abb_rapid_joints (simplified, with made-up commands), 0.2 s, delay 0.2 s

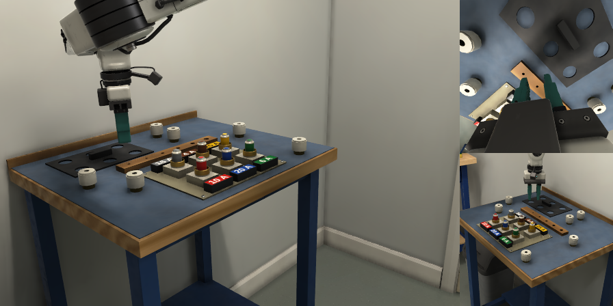R joints -33 72 98 88 -72 -82 -84, 792 -126 74, -1 0 -100, 45 -89 -1, 29. Torso joints 528. Base. Camera 334 826 373, 20 -93 -32, -98 -20 -3
MoveAbsJ [-33.4,71.8,98.2,88.0,-72.4,-81.9,-84.0], v10, fine, tool0;
g_MoveTo 29.0;
Set_torso [527.8];
Set_base [0.0,0.0,0.0];

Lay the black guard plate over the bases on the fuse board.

MoveAbsJ [-21.2,69.9,91.7,65.4,-72.2,-80.0,-100.4], v500, fine, tool0;
Set_base [0.1,0.2,0.0];
